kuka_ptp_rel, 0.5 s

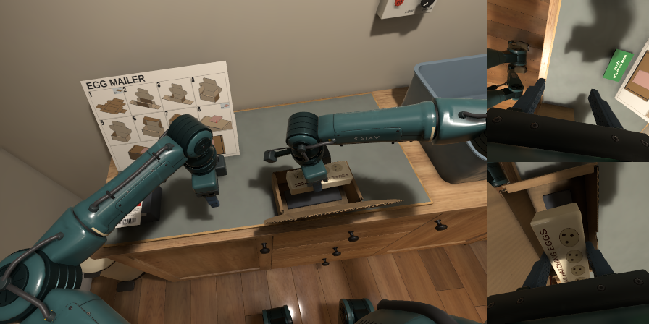R joints 102 0 -111 77 -77 87 -20, 459 10 131, 1 -25 -97, 100 7 -1, 55. L joints 93 58 -89 107 92 -92 -38, 443 267 173, 1 -1 -100, 100 5 1, 72. Torso joints 361. Base. Camera 163 174 718, 53 2 -85, -10 -99 -8

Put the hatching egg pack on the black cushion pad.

R: PTP_REL {A1 -0.38, A2 -0.26, A3 -0.04, A4 0.16, A5 -0.06, A6 -0.34, A7 1.04}
R: GRIP(53.3)
L: PTP_REL {A1 -0.01, A2 0.06, A3 0.01, A4 0.04, A5 0.00, A6 0.02, A7 -0.02}
